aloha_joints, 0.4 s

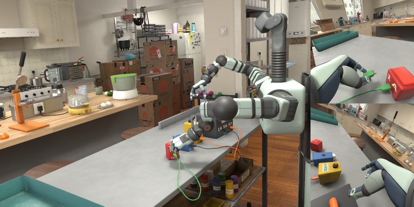R joints 152 76 55 113 66 -17 -43, 456 -301 229, -4 36 -93, 100 8 -1, 44, tips 13 1 105, 12 77 106, 5 37 63, -9 34 55. L joints 104 45 71 124 66 49 41, 533 164 80, 44 -46 -77, -72 -69 0, 5, tips 13 -26 104, 13 -50 106, 5 -38 53, -8 -36 47. Torso joints 691. Base. Camera 285 1459 573, 24 -95 -20, -97 -23 -7
[1.808, 0.789, 1.237, 2.169, 1.154, 0.853, 0.711, 0.07, 0.013, -0.026, 0.104, 0.013, -0.050, 0.106, 0.005, -0.038, 0.053, -0.008, -0.036, 0.047, 2.658, 1.321, 0.955, 1.976, 1.146, -0.300, -0.749, 0.54, 0.013, 0.001, 0.105, 0.012, 0.077, 0.106, 0.005, 0.037, 0.063, -0.009, 0.034, 0.055, 0.691, 0.000, 0.000, 0.000]

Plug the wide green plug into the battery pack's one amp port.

[1.834, 0.724, 1.231, 2.218, 1.301, 0.854, 0.920, 0.00, 0.015, -0.044, 0.098, 0.016, -0.032, 0.098, 0.005, -0.038, 0.053, -0.008, -0.036, 0.047, 2.658, 1.322, 0.955, 1.977, 1.146, -0.300, -0.749, 0.54, 0.013, 0.001, 0.105, 0.013, 0.077, 0.105, 0.005, 0.037, 0.063, -0.009, 0.034, 0.055, 0.691, 0.000, 0.000, 0.000]
